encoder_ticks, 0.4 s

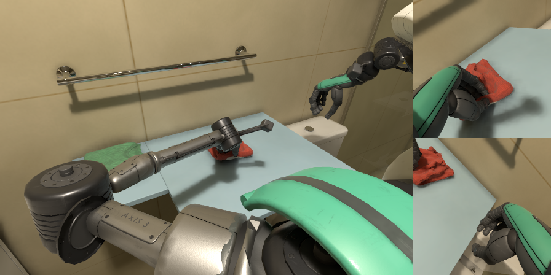R joints 110 88 -87 131 -100 71 -146, 437 -279 141, -1 -1 -100, 98 19 -1, 24, tips 15 27 124, 21 66 125, 4 66 126, -13 67 122, -28 69 110. L joints 90 43 -95 117 40 -49 77, 508 -9 26, 10 -30 -95, -93 31 -20, 0, tips 16 -44 122, 21 -59 126, 4 -58 125, -12 -61 120, -28 -54 109. Torso joints 240. Base. Camera 7 336 467, 76 -37 -54, -44 -90 0
3298,3048,1055,3535,909,2852,387,24,15,27,124,21,66,125,4,66,126,-13,67,122,-28,69,110,3074,2540,972,3374,2500,1486,2925,0,16,-44,122,21,-59,126,4,-58,125,-12,-61,120,-28,-54,109,240,0,0,2048

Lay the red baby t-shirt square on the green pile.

3298,3048,1055,3535,909,2851,387,24,15,28,124,21,66,125,4,66,125,-13,66,122,-28,69,110,3113,2532,992,3358,2597,1461,2882,0,18,-61,114,20,-43,120,5,-51,123,-12,-60,120,-28,-54,109,240,0,0,2048
